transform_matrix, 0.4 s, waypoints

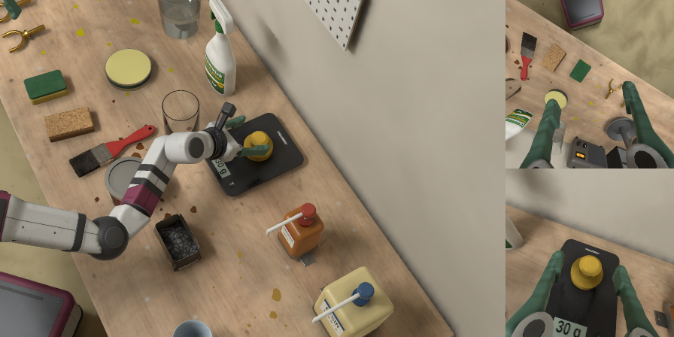R 506 -644 99, 66 -52 -53, -62 -79 0, 80. L 523 -49 307, 0 0 -100, 0 100 0, 100. Camera -233 -761 1293, 48 7 -87, 26 -96 7
right matrix: 0.420 -0.618 0.665 0.506 -0.328 -0.786 -0.523 -0.644 0.846 0.002 -0.533 0.099; gripper: 0.080
left matrix: -1.000 0.000 0.004 0.523 0.000 1.000 -0.001 -0.049 -0.004 -0.001 -1.000 0.307; gripper: 0.100

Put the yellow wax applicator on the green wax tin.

right matrix: 0.420 -0.619 0.664 0.525 -0.328 -0.786 -0.524 -0.665 0.846 0.002 -0.533 0.061; gripper: 0.060
left matrix: -1.000 0.000 0.002 0.524 0.000 1.000 -0.001 -0.050 -0.002 -0.001 -1.000 0.306
